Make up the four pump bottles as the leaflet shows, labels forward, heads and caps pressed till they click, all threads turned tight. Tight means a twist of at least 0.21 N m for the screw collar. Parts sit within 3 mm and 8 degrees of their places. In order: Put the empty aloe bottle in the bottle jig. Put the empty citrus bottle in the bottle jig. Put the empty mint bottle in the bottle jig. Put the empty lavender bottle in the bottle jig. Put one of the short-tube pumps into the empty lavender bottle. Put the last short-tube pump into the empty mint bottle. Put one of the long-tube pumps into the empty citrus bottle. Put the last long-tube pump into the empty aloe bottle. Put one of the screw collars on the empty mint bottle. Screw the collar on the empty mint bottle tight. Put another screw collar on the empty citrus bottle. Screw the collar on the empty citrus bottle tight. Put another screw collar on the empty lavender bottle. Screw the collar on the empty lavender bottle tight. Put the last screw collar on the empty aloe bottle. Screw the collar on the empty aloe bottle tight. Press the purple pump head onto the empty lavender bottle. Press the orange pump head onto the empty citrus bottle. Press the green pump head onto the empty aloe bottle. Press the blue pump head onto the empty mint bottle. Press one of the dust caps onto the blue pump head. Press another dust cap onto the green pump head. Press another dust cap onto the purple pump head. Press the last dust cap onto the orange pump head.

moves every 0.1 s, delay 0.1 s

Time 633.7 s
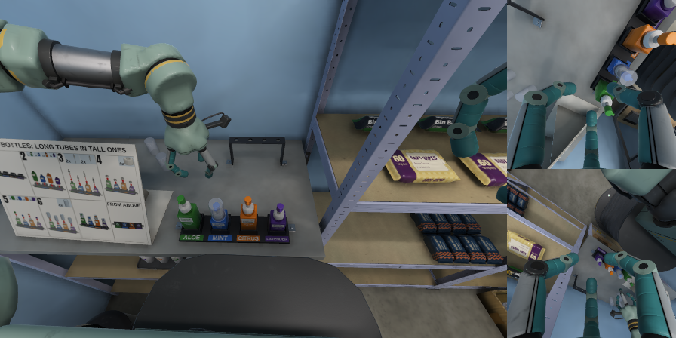C549 R557534280500600500400500494045t500469647i526515646m474515646e621497264 L461599336501600501586500449053t500534647i530483647m470483647e399524308

L449519562500488500500
L447522559500488500500
L445526555500489500500
L443528552500489501500
L441532547501489501500
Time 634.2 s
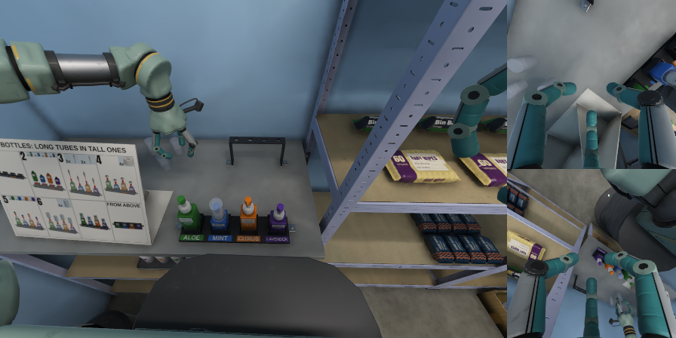C549 R557534280500600500400500494045t500469647i526515646m474515646e621497264 L441607360501600500593499463053t500534647i530483647m470483647e395531307

L439534543501488501500
L440536536501488501500
L445535531500489501500
L457533523500491501500
L471529516501493501500
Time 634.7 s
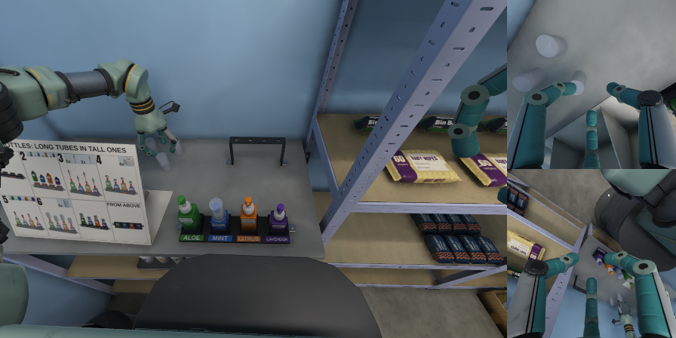C549 R557534280500600500400500494045t500469647i526515646m474515646e621497264 L418620375500600499598500478053t500534647i530483647m470483647e396542310

L484520508501496500500
hold
hold
L500500499
hold
hold
